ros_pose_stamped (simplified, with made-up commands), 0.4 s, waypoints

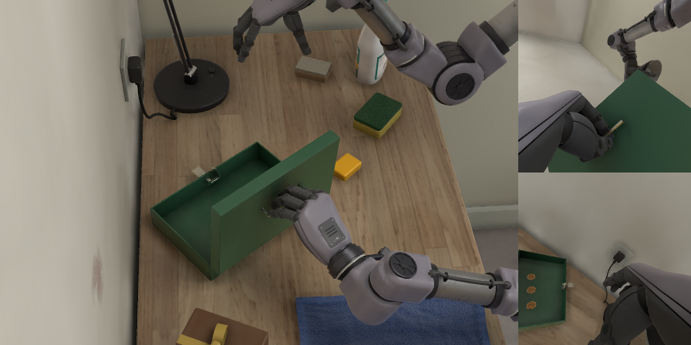R 613 -190 258, 0 0 -100, 100 0 0, 96, tips 15 -12 123, 26 105 124, 5 106 125, -16 106 122, -40 102 103. L 610 81 161, 60 -71 -37, -16 34 -93, 0, tips 15 -43 123, 21 -49 125, 5 -48 124, -11 -48 121, -28 -47 109. Camera 719 1011 1262, -4 -67 -74, -100 7 0
right_pose: {position: {x: 0.6131, y: -0.1904, z: 0.2585}, orientation: {x: -0.707, y: -0.707, z: 0.000, w: 0.001}}
right_gripper: {position: 0.0960}
right_thumb: {thumb_x: 0.0150, thumb_y: -0.0120, thumb_z: 0.1231}
right_index: {index_x: 0.0259, index_y: 0.1054, index_z: 0.1244}
right_middle: {middle_x: 0.0050, middle_y: 0.1063, middle_z: 0.1253}
right_ring: {ring_x: -0.0161, ring_y: 0.1062, ring_z: 0.1217}
right_little: {little_x: -0.0397, little_y: 0.1020, little_z: 0.1032}
left_pose: {position: {x: 0.6100, y: 0.0814, z: 0.1609}, orientation: {x: -0.244, y: 0.790, z: -0.519, w: 0.219}}
left_gripper: {position: 0.0000}
left_thumb: {thumb_x: 0.0147, thumb_y: -0.0427, thumb_z: 0.1232}
left_index: {index_x: 0.0206, index_y: -0.0489, index_z: 0.1246}
left_middle: {middle_x: 0.0050, middle_y: -0.0481, middle_z: 0.1235}
left_ring: {ring_x: -0.0109, ring_y: -0.0484, ring_z: 0.1213}
left_little: {little_x: -0.0281, little_y: -0.0474, little_z: 0.1090}

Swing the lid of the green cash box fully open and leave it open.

right_pose: {position: {x: 0.6135, y: -0.1908, z: 0.2588}, orientation: {x: -0.707, y: -0.707, z: 0.000, w: 0.000}}
left_pose: {position: {x: 0.6036, y: 0.0918, z: 0.1550}, orientation: {x: -0.238, y: 0.759, z: -0.561, w: 0.229}}
left_thumb: {thumb_x: 0.0187, thumb_y: -0.0695, thumb_z: 0.1098}
left_index: {index_x: 0.0197, index_y: -0.0329, index_z: 0.1169}
left_middle: {middle_x: 0.0050, middle_y: -0.0439, middle_z: 0.1210}
left_ring: {ring_x: -0.0101, ring_y: -0.0439, ring_z: 0.1190}
left_little: {little_x: -0.0283, little_y: -0.0461, little_z: 0.1086}
